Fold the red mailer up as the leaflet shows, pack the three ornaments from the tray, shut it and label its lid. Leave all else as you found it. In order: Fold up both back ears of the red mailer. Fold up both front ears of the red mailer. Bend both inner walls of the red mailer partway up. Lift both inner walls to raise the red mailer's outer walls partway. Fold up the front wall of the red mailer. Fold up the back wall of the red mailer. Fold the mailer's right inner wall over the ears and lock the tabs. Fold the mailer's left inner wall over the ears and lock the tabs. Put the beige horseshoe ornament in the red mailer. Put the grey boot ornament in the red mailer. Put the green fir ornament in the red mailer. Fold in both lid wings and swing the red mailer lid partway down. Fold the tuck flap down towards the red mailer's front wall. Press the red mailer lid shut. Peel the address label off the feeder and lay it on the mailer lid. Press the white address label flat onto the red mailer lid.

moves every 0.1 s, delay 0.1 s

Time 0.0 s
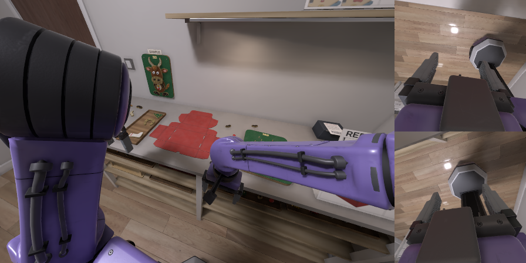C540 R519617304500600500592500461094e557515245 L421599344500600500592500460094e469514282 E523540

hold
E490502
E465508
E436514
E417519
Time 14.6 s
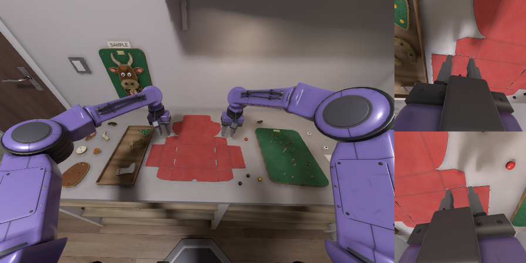C545 R538626369492600500600508497035e571539296 L458625371507600500600493498035e409560300 E500545

R500503500 L500503501
R499518502 L501518503
R498535505 L502535505
R499539505 L502539505
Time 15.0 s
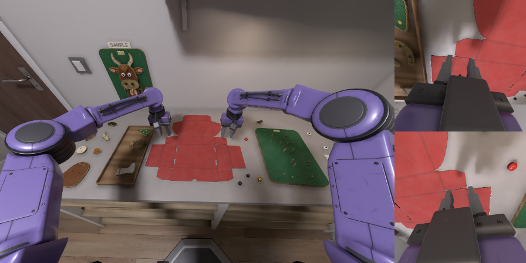C545 R538627369492600500600508497035e570540297 L458627371507600500600493498035e410561301 E500545

R499532504 L502532503e501516502
R499520500 L501520500501500499500
R499511499 L501512498
R497505499 L502505499
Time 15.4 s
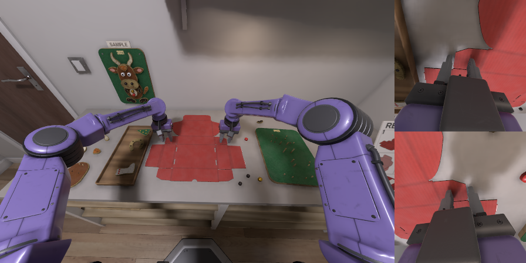C545 R537640370492600500600508497035e569546301 L458640372508600500600492498035e411567302 E500545

R496502500 L504502500
R494502500 L506501500
R493502500 L507501500
R494501500 L505500501
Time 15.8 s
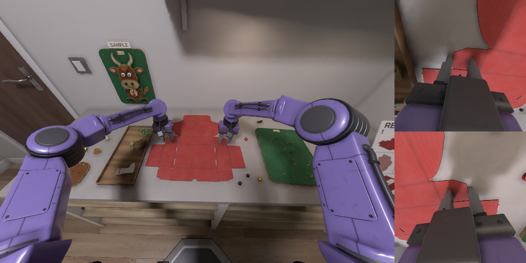C545 R537641370493600500600507497036e568547301 L459641372508600500600492498036e412567303 E500545

R495499500 L504498501
R495495500e504499499 L504494501
R494490500 L505489500
R492482500 L508482499
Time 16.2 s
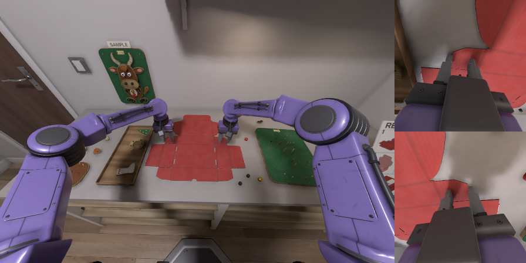C545 R536640370494600500600506497036e568546301 L460640372507600500600493498037e412567303 E500545

R488477499 L512477498
R483474500500500503500 L517474498500500497500
R477474500500500505500 L523474499500500495500
R471477500500500508500 L529477499500500493500e507496502
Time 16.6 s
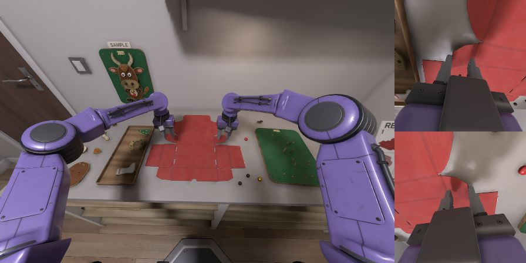C545 R533631371493600500600507497037e567544300 L462631372507600500600493498037e413563303 E500545

R467482500500499509500 L533482499499500491500
R464491501500500511500 L536491499499501490500
R462498501500500512500 L537498499499500488500
R463507501500500514500 L536507499499500487500
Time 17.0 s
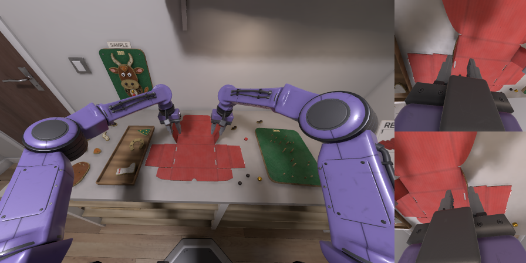C545 R524624371485599501599515498035e566542299 L472624372515599500599485498036e416561304 E500545

R465515501499500515500 L534514500499500485500
R470522501499500516500 L529521500499500485500e497522503
R476527501500500516500 L524525501499500484500
R481521501501500518500 L519520501499500482500
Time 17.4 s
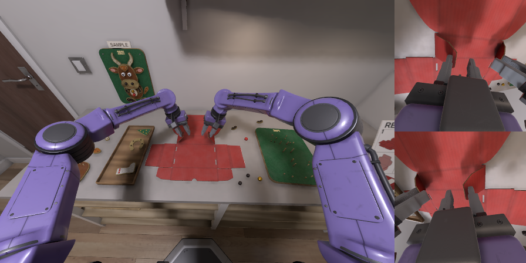C545 R510628371466594500594534497035e566546301 L485628371533594499594467498035e418565304 E500545

R487518499501500518500 L513518499500500481500
R493516499500500516500 L507516499500500484500
R496513500500500512500 L503513499500500488500
L501507500
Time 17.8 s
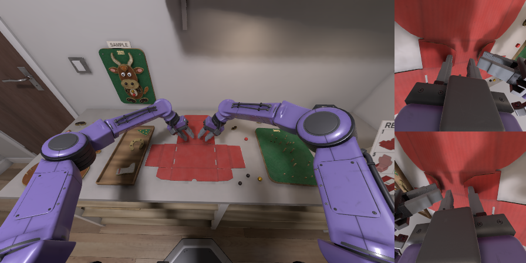C545 R506635371447585501585553498035e572554303 L490634371553585499585447498035e414574304 E500545

R500503500500500501500 L500502500500500499500
R503495499499500492500 L497494500500500508500
R508486500499500483500 L492485500500500517500
R517478499500500476500 L483477500500500524500e516469503
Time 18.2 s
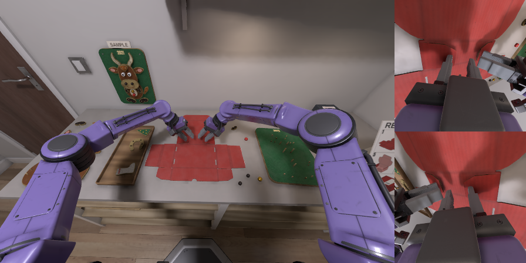C545 R506635371446584501584554498035e574555303 L490635371553585499585447498035e413575304 E500545

R525472499500500474500 L475473500501500527500
R536469499500500475500e484473489 L465469500501500525500
R543468497499500478500 L458469498500500522500
R543477481499500484500 L457477482500500515500
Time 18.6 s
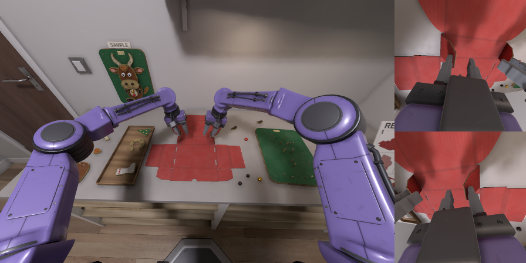C545 R516625371477597501597523498035e565544300 L479624372522597500597478497035e418564304 E500545

R537489461499500490500 L462489463500500510500e460480479
R531499446500500493500 L466499448500500506500e451485474
R526503441500500495500 L470504443500500505500e453491472
R522508441 L476509441
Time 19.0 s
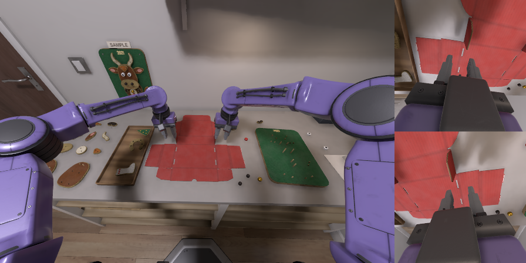C545 R529621357490599501599510498035e570532292 L466620359510599501599490497035e407556298 E500545

R517513440499500498500 L481514441499500502500
R512517440 L486517440e464502471
R509518441 L488518441e468506473
R507515450 L491516449e474507477
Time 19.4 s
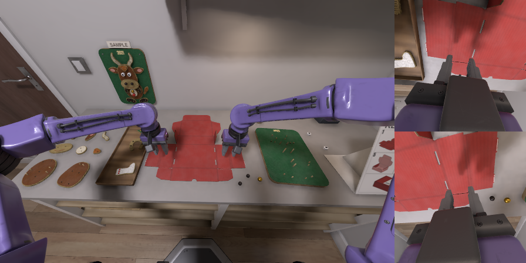C545 R535625338492600501600508498035e576521280 L459624340508600501600492498035e392554287 E500545

R505512462 L493513461e481507482
R504507478 L497507478e490503490
L499504491
hold
